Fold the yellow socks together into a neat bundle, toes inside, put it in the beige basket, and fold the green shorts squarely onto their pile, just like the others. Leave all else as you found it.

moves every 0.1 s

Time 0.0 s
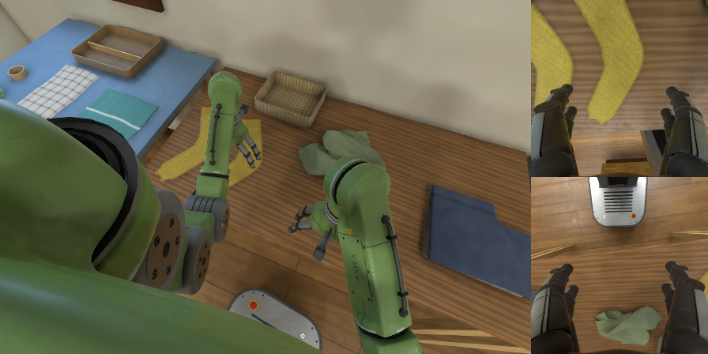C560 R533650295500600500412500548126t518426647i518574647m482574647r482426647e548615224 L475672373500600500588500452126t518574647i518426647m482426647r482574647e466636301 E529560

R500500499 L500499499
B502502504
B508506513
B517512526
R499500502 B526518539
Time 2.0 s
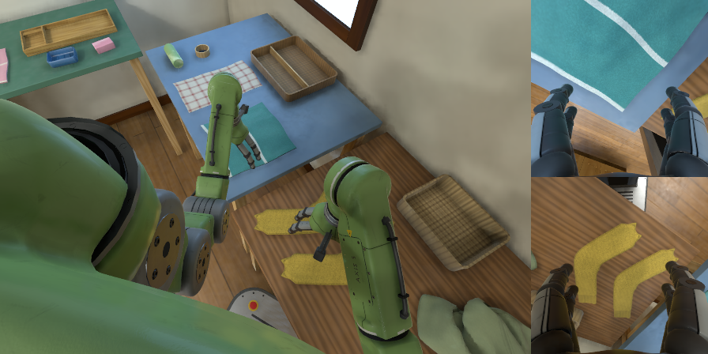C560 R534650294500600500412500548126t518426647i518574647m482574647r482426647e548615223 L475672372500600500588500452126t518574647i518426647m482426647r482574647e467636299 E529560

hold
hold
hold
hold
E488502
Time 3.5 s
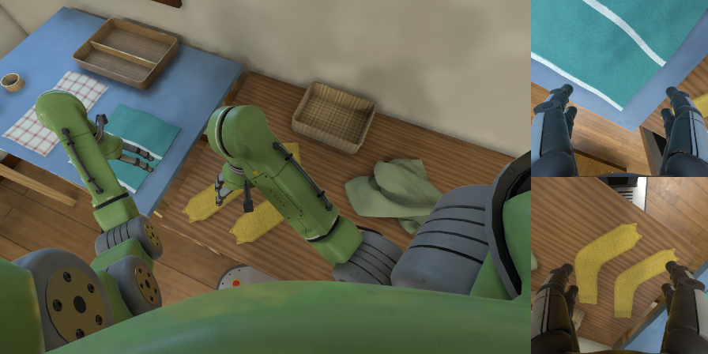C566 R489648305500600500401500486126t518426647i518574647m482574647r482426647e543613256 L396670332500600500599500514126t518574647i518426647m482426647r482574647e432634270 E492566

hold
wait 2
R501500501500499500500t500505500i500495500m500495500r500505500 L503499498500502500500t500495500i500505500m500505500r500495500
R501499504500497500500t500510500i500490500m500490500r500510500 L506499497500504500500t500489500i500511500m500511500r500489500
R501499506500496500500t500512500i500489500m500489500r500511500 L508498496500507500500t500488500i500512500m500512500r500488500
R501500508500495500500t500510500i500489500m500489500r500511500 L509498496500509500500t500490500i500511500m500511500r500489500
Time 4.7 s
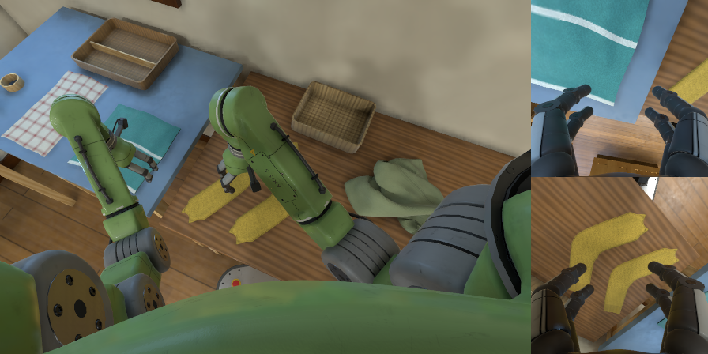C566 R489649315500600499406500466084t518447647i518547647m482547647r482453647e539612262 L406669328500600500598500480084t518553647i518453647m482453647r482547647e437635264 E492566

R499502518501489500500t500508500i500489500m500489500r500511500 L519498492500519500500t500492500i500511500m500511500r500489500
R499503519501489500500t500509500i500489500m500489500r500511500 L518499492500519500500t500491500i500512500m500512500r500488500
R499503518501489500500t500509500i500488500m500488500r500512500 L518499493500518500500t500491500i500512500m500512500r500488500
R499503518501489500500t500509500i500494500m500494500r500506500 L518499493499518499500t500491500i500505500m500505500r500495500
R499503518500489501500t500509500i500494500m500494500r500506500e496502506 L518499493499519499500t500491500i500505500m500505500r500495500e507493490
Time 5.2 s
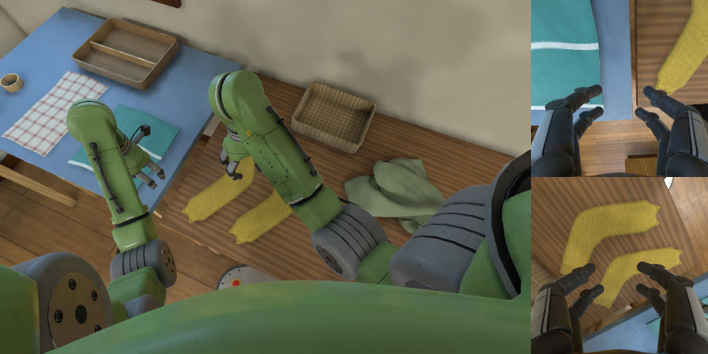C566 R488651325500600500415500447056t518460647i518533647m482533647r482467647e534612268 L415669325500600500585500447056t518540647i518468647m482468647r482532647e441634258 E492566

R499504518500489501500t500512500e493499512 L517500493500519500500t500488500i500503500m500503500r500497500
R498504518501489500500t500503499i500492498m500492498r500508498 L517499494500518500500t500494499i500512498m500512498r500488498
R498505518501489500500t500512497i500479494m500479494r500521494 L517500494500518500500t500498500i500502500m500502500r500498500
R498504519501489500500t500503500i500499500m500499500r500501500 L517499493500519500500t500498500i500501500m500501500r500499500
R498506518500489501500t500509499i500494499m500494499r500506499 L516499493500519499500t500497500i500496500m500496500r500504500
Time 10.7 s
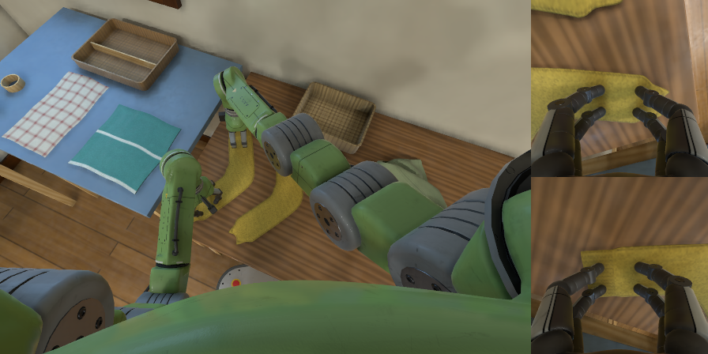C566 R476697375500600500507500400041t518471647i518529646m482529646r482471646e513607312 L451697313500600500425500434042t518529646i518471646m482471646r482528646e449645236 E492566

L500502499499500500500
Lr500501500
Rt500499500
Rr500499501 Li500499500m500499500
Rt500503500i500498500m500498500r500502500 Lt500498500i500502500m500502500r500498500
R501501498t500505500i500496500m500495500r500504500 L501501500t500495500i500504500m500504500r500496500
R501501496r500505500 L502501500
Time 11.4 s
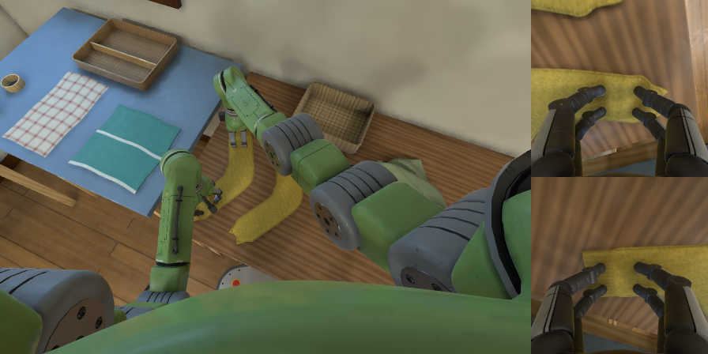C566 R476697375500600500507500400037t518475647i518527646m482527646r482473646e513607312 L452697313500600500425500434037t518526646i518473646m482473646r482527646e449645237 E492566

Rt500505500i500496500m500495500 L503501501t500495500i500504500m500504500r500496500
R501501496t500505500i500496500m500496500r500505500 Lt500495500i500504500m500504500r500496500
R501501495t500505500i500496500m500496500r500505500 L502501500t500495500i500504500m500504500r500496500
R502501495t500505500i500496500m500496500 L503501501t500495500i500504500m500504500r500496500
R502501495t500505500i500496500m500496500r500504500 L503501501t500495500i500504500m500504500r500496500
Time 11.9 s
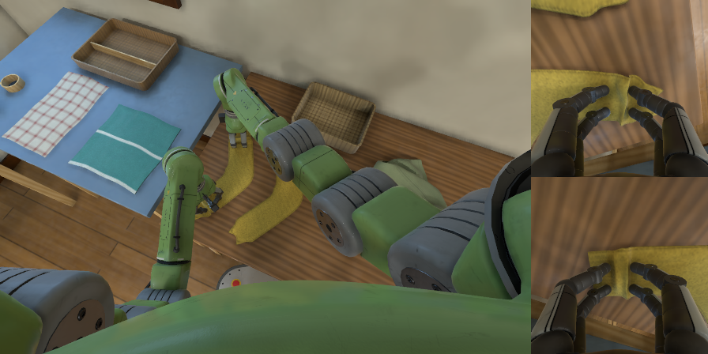C566 R476697374500600500507500400024t518482647i518522646m482521646r482480646e513609310 L453697314500600500425500434024t518519646i518479646m482479646r482521646e449645238 E492566

Rt500505500i500496500m500496500r500504500 L503501501t500496500i500504500m500504500
R501501496t500505500i500496500m500496500r500504500 Lt500496501i500504501m500504501r500496501
R501501495t500505500m500496500r500504500 L502500500t500496501i500504501
R501500495t500505500i500496500m500496500r500504500 L503500501t500495500i500504500m500504500r500496500
R501500496t500505500m500496500r500504500 L503501501t500494500i500506500m500505500r500495500
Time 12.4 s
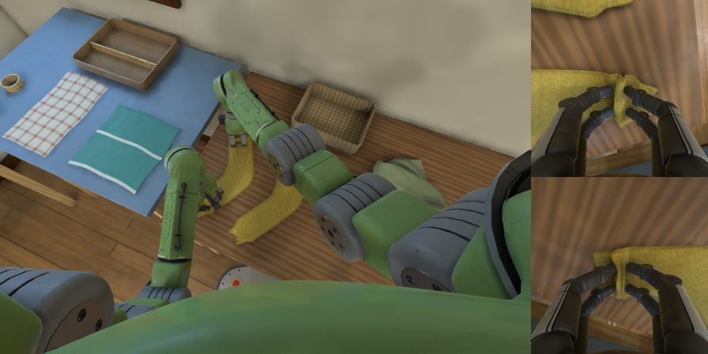C566 R476697372500600500507500400011t518489647i518517646m482516646r482485646e514610308 L454697315500600500425500434012t518512647i518484647m482484646r482517647e449645239 E492566

R501501496t500505500i500497500m500496500r500504500 L503501501t500494500i500506500m500505500r500495500
R502500496t500505500i500496500m500496500r500504500 Lt500494500i500505500m500504500r500495500
R502500495t500505500m500496500r500504500 L502501500t500494500i500506500m500505500r500495500
R501501496t500505500i500497501m500496500r500504500 L503501500t500494500i500506500m500505500r500495500
Rt500505499i500496500m500496500r500505500 Lt500494499i500506499m500505500r500495500
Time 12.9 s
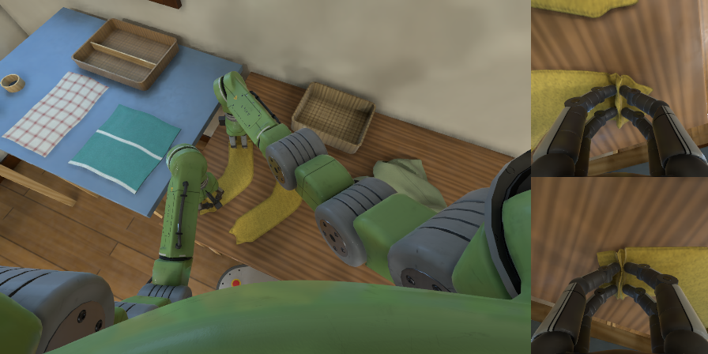C566 R476697371500600500507500400003t518495647i518514647m482511646r482489647e515612307 L455696316500600500425500434002t518506648i518489648m482490647r482510647e449645240 E492566

Rt500506499i500496500m500496500r500505500 Lt500498499i500508499m500505500r500495500
R501501498t500502499i500495500m500495500r500506500 Li500503499m500506500r500494500
Ri500499500m500494500r500506499 Lm500507499r500493499
Rr500507499 Lm500508499r500495499
Rt500503499i500496499m500496498r500505498 Lt500494497i500508497m500507497r500493497
R501501498t500514493i500481491m500481490r500521489 L501501499t500484492i500523489m500522488r500477488
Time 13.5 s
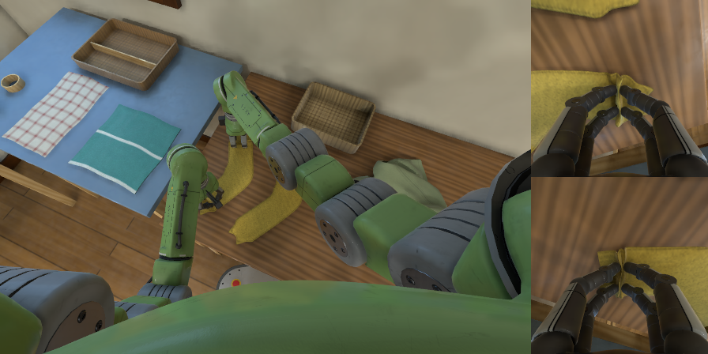C566 R476696371500600500507500400002t518495647i518513647m482510648r482491648e515612307 L455696316500600500425500434002t518507648i518489648m482492649r482509648e449645240 E492566

R501498498t500523486i500467481m500467479r500534478 L500498499t500474485i500536478m500535477r500464477
R501493498t500529481i500460474m500460472r500540471 L501494499t500470480i500541471m500541470r500458470
R502486498 L502488498
R503481497 L503483497i500541472
R504478496i500461475 L504479497t500470481
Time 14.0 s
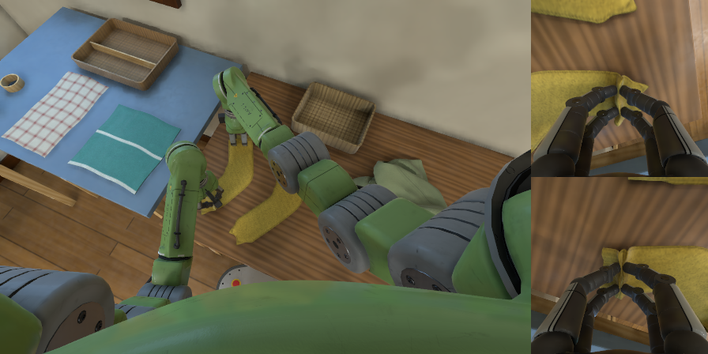C566 R477691370500600500507500400000t518496647i518512646m482509647r482492647e516612304 L455692315500600500425500434000t518506647i518490647m482493648r482509648e449644240 E492566

R506477496 L505478497
R507479496 L506479496
R508481496 L507481496
R510484495500501499500 L509484496500501500500
R512485495 L511486495
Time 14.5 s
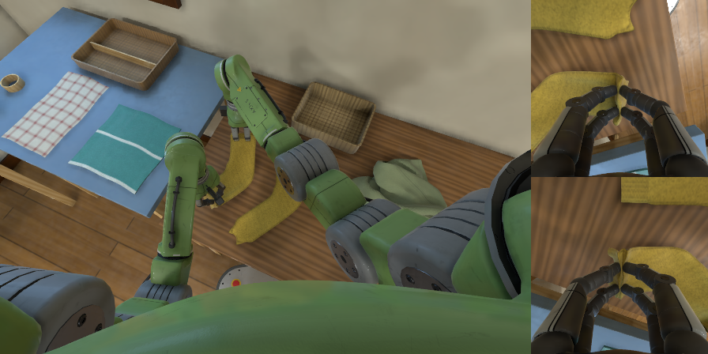C566 R480682369500600501507501400000t518496647i518512646m482509647r482492647e519612301 L458682314500600500425500434000t518506647i518490647m482493648r482509648e449643241 E492566

R515487494499501500500 L514486494500501500500
R518487494499501500500 L517487494
R522488493500502500500 L520488494499501500500
R524489493 L522489494499502500500
R525491492 L523490493
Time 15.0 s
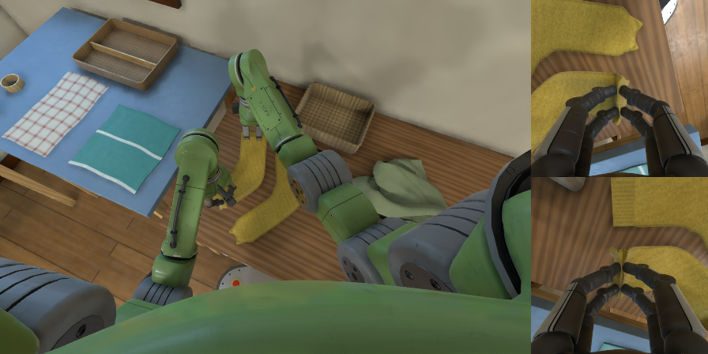C566 R489675365499600501504501400000t518496647i518512646m482509647r482492647e526614295 L466675312500600500424500436000t518506647i518490647m482493648r482509648e450639242 E492566

R525492491499501499500 L524492492500501500500
R524494490499502499500 L523494491
R523496490 L521496490500501499500
R522498489 L520498489500501499500
R521500488 L520499488
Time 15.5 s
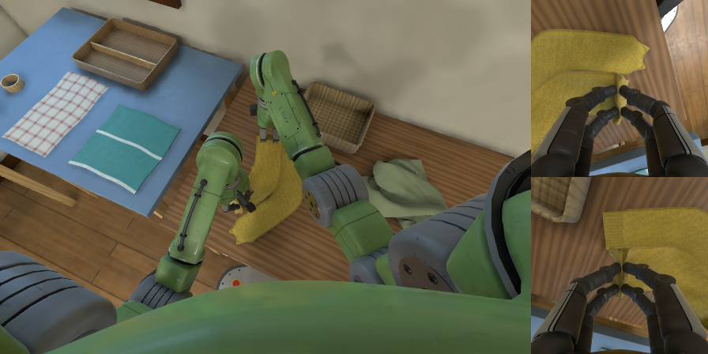C566 R502672361500600500502500400000t518496647i518512646m482509647r482492647e532615289 L478672307500600500422500437000t518506647i518490647m482493648r482509648e450637241 E492566

R520501488e510500486 L519500488
R520501488 L519501488
R520502488 L519502489
R519503488 L518503489
R517503489 L517503490
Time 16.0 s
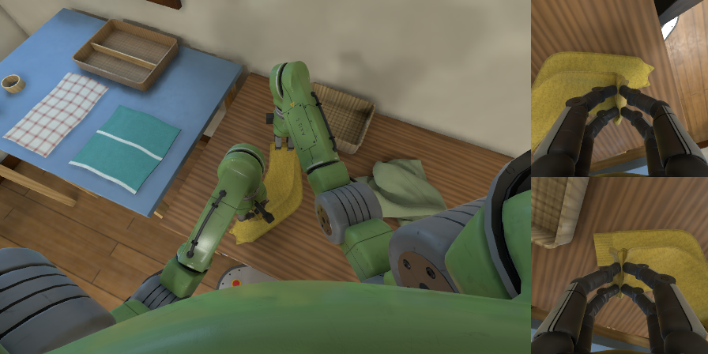C566 R514673355500600500502500400000t518496647i518512646m482509647r482492647e537617281 L489674301500600500422500437000t518506647i518490647m482493648r482509648e450637241 E492566

R515504490 L514503491
R511503493 L511503493
R507502495 L507502495
L503501497
hold
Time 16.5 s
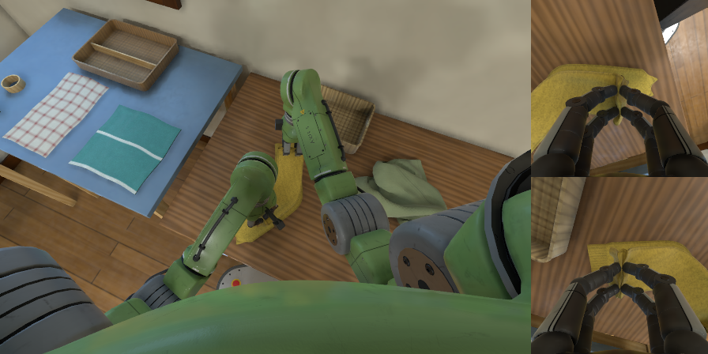C566 R519675352500600500502500400000t518496647i518512646m482509647r482492647e540618277 L494675298500600500422500437000t518506647i518490647m482493648r482509648e450637241 E492566

hold
hold
hold
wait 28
R500501498 L500501498
R501503497 L500503496
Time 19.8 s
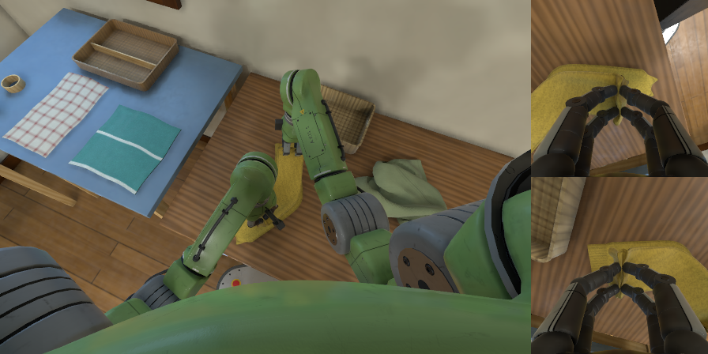C566 R519675351500600500502500400000t518496647i518512646m482509647r482493647e540618277 L494675298500600500422500437000t518506647i518490647m482493648r482509648e450637241 E492566

R502505497 L501506495
R503507497 L501509493
R503508497 L501510493
R502508497 L501511494
R501508498 L501512496
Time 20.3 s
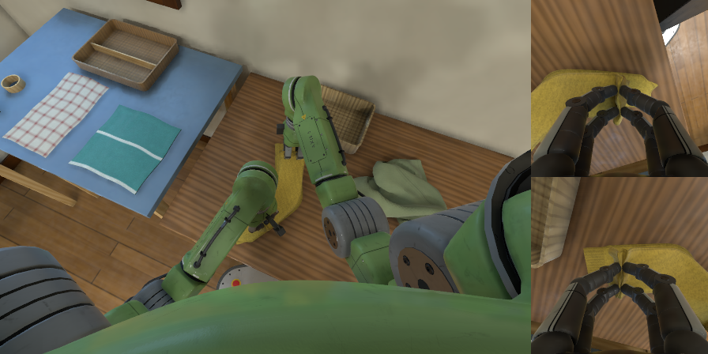C566 R520679350500600500502500400000t518496647i518512646m482509647r482493647e540620276 L495680295500600500422500437000t518506647i518490647m482493648r482509648e448639239 E492566

R501509498 L500512498
R500508501 L499513500
R499507503 L498514501
R498507504 L497515502
R497507505 L497515503
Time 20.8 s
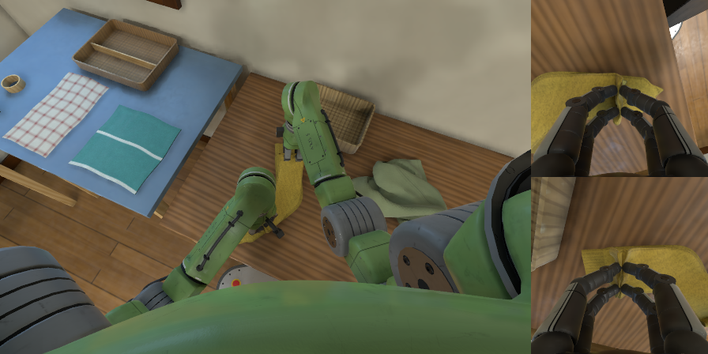C566 R520684351500600500502500400000t518496647i518512646m482509647r482493647e540622277 L494688296500600499422500437000t518506647i518490647m482493648r482509648e447641237 E492566

R497508505 L498513503
R498508504 L498512503
R499509502 L498510502
R498510500 L499508502
R498512499 L499507502
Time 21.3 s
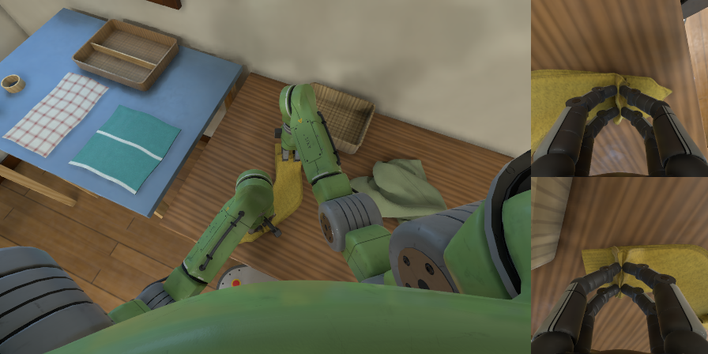C566 R519689353500600500502500400000t518496647i518512646m482509647r482493647e539623279 L494694298500600499422500437000t518506647i518490647m482493648r482509648e447642237 E492566

R498513498 L499506501
R498513497 L499504501
R498512496 L499503501
R498509496 L499503500
R499507497 Lm500540471
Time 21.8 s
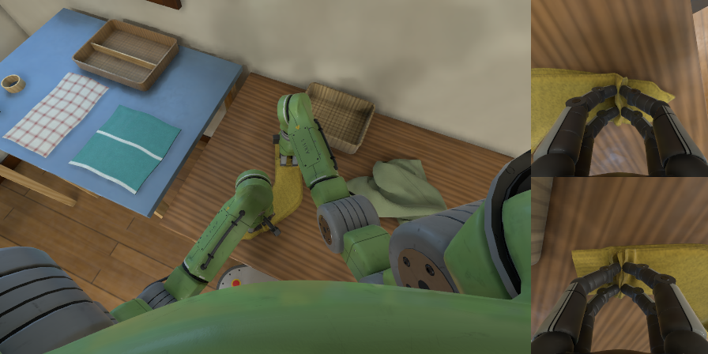C566 R518696352500600500502500400000t518496647i518512646m482509647r482493647e539625279 L493696299500600500422500437000t518506647i518490647m482493648r482509648e447642238 E492566

hold
hold
L500501500
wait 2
R500501498
hold
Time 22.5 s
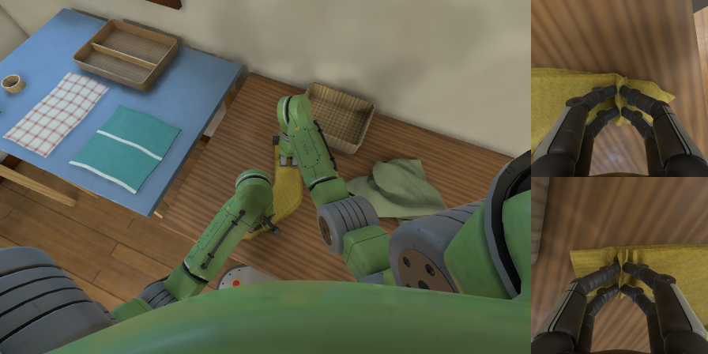C566 R518696353500600500502500400000t518496647i518512646m482509647r482493647e539626279 L493696299500600500422500437000t518506647i518490647m482493647r482509648e448642238 E492566

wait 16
R500501499
R500501500t500521486i500467480m500467478r500533478 L499501498t500477485i500535478m500533477r500465477
R500501501t500498496i500492494m500493493r500507493 L498501497t500500496i500509493m500507493r500492492
R500501502t500477500i500519500m500522500r500477500 L497502497t500526500i500479500m500477500r500522499
R500501503t500471501i500529501m500531500r500468500 L497501497t500532500i500469500m500468500r500532500
R500500503t500466501i500534502m500535501r500463501 L497500497t500533500i500464501m500463500r500536500
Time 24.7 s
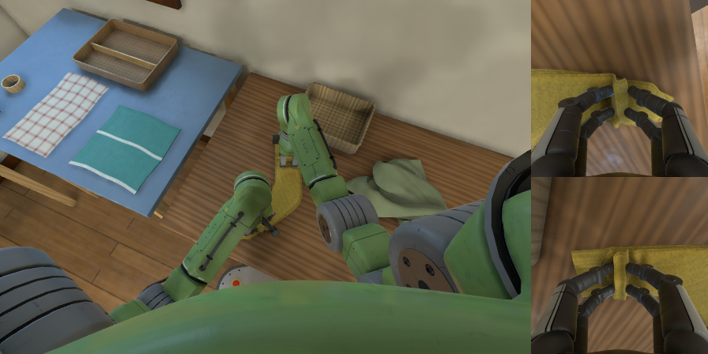C566 R518697354500600500502500400029t518478646i518523646m482523646r482479646e539626280 L492697298500600500422500437032t518526647i518478646m482479647r482522647e447642237 E492566

R500500502t500480500i500520500m500520500 L497500496t500515499i500481500m500470498r500519500
R500500502t500488499i500511499m500511499r500483498 L497500496i500493500m500480497r500506500
R500499502t500494500i500506500m500505500r500496500 L498500497t500499500m500492499
R500499503t500498500i500501500m500501500r500502500 L498500498i500501500m500505501
R500500503t500508500i500489500m500490500r500512501 L498500497m500510502r500499500
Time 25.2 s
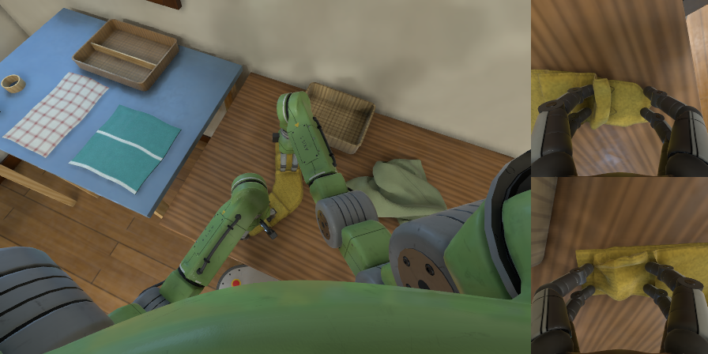C566 R518697355500600500502500400072t518456646i518544646m482544646r482454646e538625282 L491697297500600500422500437066t518541646i518459647m482450645r482541647e446642235 E492566

R500500502t500517498i500476497m500477497r500523498 L497499497i500502500
R500499502t500525495i500466492m500466492r500533493 L497500497i500501500
R500499503t500521496i500473493m500472493r500527493 L497500497
R499499503t500512498i500487497m500486497r500513497 L498500497
R500500502t500504501i500498502m500498502r500501502 L498500497m500501500
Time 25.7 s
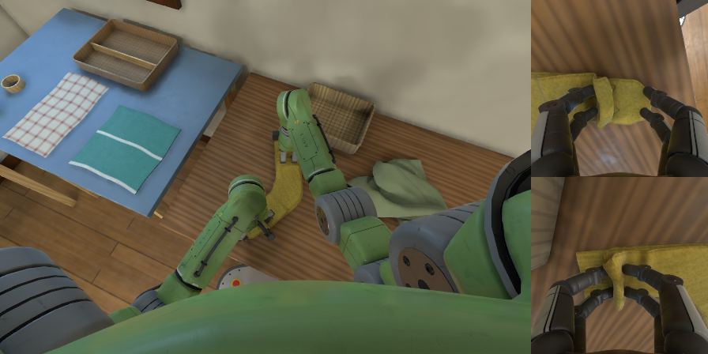C566 R518697357500600500502500400011t518483642i518510640m482510640r482488640e538625283 L490697296500600500422500437065t518540646i518460647m482459647r482540647e445642234 E492566

R500500502t500500502i500503504m500504504r500496504 L497500497
R500499503t500499503i500504504m500504504r500496504 L497500497m500502500
R500499503i500504503m500504503r500496502 L497500497
R500499502 L497500497
R500500502r500499501 L497500497
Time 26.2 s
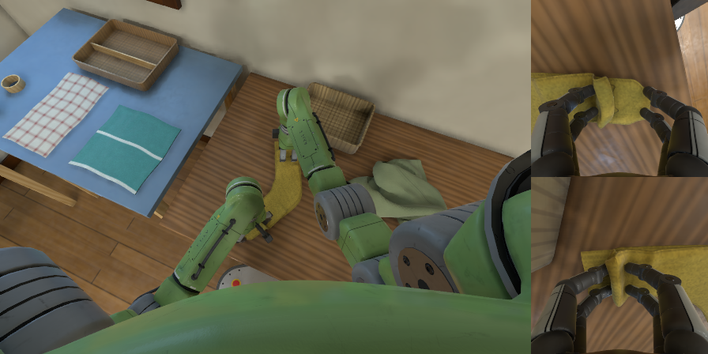C566 R518697359500600500502500400016t518483645i518515645m482516645r482483645e538624285 L488697295500600500422500437065t518540646i518460647m482460647r482540647e444642232 E492566

R500500502i500501501m500501501r500499501 L497500497
R500499502i500501501m500501501r500499501
R500499501 L499500498
Rr500499500
Rt500499501
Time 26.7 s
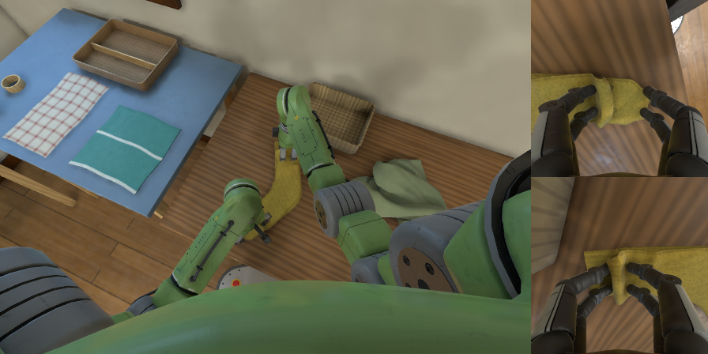C566 R518697360500600500502500400019t518482646i518517646m482518646r482481646e538624286 L487697294500600500422500437065t518540646i518460647m482460647r482540647e443642231 E492566

hold
Ri500501500m500501500 L500499499i500501500m500502500
R500498500t500499500r500499500 L500496499
R500496500t500498500i500503500m500503500r500498501 L500493499
R500495500t500497500i500504500m500504500r500497501 L500490499m500501500
R500495500t500497500 L500488500m500499500
